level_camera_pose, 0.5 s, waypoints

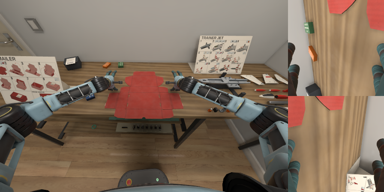R 223 447 544, 0 56 83, 1 -83 56, 112, tips 19 -66 131, 19 66 131, -19 66 131, -19 -66 131. L -221 448 547, 1 56 83, 0 83 -56, 112, tips 19 66 131, 19 -66 131, -19 -66 131, -19 66 131. Base. Head -4 48. Camera 1341, 0 75 67, 100 0 0
R556612386500556583501417556112t500500500i500500500m500500500r500500500 L445612387501556583500583444112t500500500i500500500m500500500r500500500 B500500500 E500500

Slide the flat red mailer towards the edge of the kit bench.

R556615385r500499500 L445615386501556583499583444112 B500499500 E498500
